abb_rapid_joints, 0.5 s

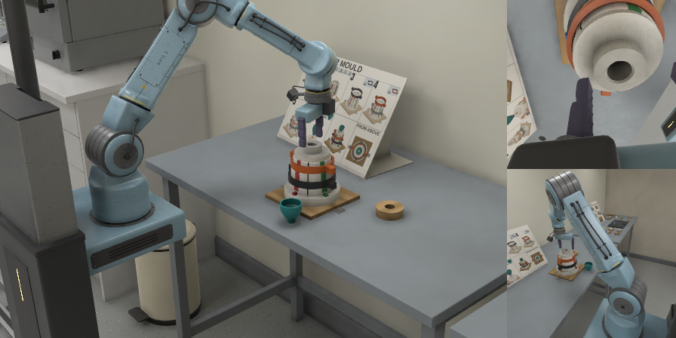R joints 2 35 -38 96 6 68 8, 524 -238 1028, 0 0 -100, -96 -26 0, 69. Torso joints 534. Base. Camera -694 -1514 1714, 56 72 -41, 78 -63 -4
MoveAbsJ [1.7,34.5,-37.9,95.9,5.7,67.9,8.2], vmax, fine, tool0;
g_MoveTo 69.5;
Set_torso [534.3];
Set_base [0.0,0.0,0.0];

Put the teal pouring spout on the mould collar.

MoveAbsJ [-5.0,23.3,-44.5,118.0,6.3,38.9,7.6], vmax, fine, tool0;
g_MoveTo 72.0;
Set_base [0.0,0.2,0.0];
